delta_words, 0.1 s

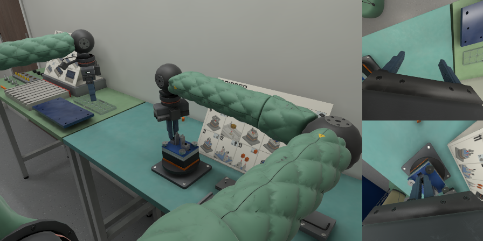R -54 505 870, 0 100 -1, 93 0 36, 7. L -378 423 1087, 0 100 0, -29 0 96, 88. Camera 1487, -2 46 89, 100 5 0

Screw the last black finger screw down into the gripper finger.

R right 1 down 1 cw 8 open 15 L right 0
